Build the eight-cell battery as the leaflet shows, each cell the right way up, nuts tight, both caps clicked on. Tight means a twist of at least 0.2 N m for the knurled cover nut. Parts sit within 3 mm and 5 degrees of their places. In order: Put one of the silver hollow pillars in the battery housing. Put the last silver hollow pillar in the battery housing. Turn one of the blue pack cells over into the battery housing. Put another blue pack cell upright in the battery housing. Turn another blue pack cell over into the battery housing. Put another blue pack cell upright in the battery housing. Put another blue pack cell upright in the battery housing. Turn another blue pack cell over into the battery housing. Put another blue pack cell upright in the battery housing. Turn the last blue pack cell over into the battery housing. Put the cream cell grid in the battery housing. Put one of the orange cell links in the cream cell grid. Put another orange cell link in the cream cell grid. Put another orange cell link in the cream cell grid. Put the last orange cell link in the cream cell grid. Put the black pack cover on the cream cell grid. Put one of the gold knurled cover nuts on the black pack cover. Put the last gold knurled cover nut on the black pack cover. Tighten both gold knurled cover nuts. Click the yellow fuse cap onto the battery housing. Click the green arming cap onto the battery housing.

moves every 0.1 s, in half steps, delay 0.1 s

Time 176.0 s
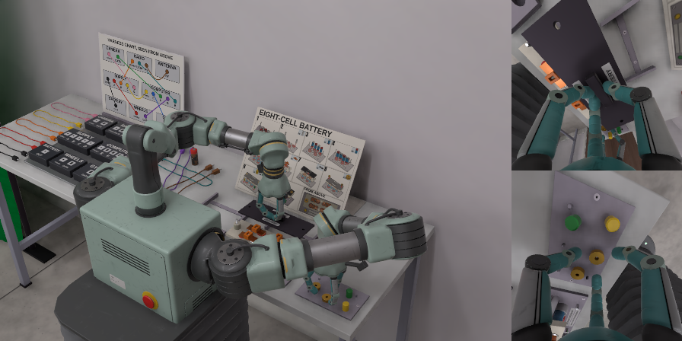C534 R540805563500600500428500431052t500466646i529517646m471517646e571713509 L504782619501600502559498581010t500519647i507492643m493492643e437719641

L442498441509500493500
L455502455
L469504471504500496500
L484508484
L491510493
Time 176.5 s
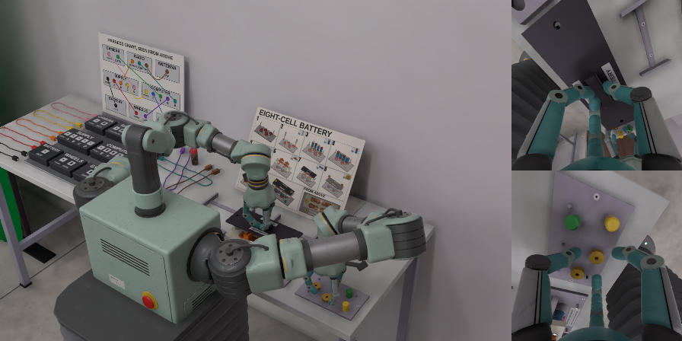C534 R540805563500600500428500431052t500466646i529517646m471517646e571713509 L495783610505600507559491580010t500519647i507492643m493492643e433720643

L494512497
L496512500
hold
Li495510495m506510495
hold
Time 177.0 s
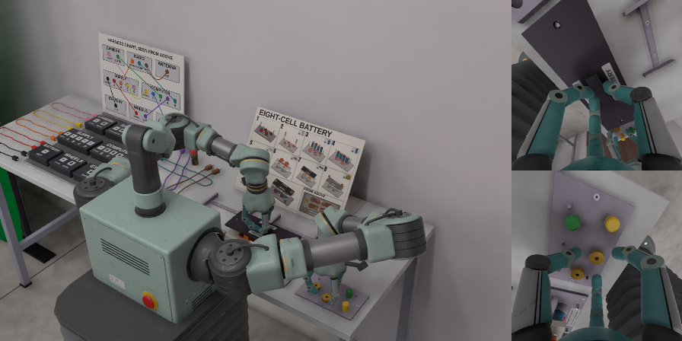C534 R540805563500600500428500431052t500466646i529517646m471517646e571713509 L495785610505600507559491580010t500519647i507492643m493492643e433721643

hold
L498502498i493508495m507508495
L496508498
L496514498
L496514500
hold
